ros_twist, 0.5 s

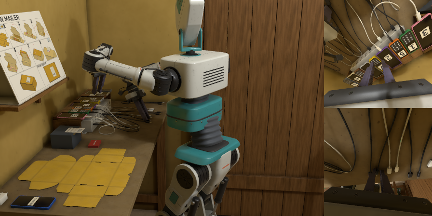R 409 -34 16, -47 -9 -88, 19 -98 0, 17. L 598 160 185, 39 0 -92, 0 100 0, 28. Base. Camera -966 1360 703, 64 -71 -31, -75 -66 -2

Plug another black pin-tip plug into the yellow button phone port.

right_twist: {linear: {x: -0.001, y: 0.000, z: -0.001}, angular: {x: 0.00, y: 0.01, z: 0.00}}
right_gripper: {position: 0.000}
left_twist: {linear: {x: 0.000, y: 0.000, z: 0.000}, angular: {x: 0.00, y: 0.00, z: 0.00}}
left_gripper: {position: 0.028}
cmd_vel: {linear: {x: 0.000, y: 0.000}, angular: {z: 0.000}}
